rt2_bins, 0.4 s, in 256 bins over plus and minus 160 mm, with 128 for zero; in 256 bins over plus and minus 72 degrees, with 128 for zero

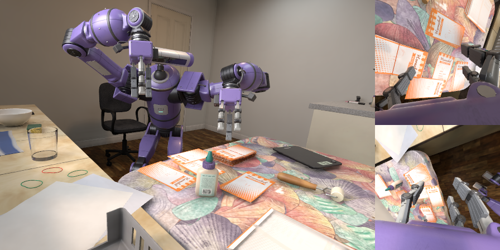R 627 12 241, 19 10 -98, -94 -26 -21, 70. L 649 337 114, 51 -1 -86, 85 -18 50, 116. Camera 1379 203 307, -97 -2 -23, -4 100 8

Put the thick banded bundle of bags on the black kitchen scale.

0 128 128 128 128 128 128 116 97 147 122 118 155 170 25
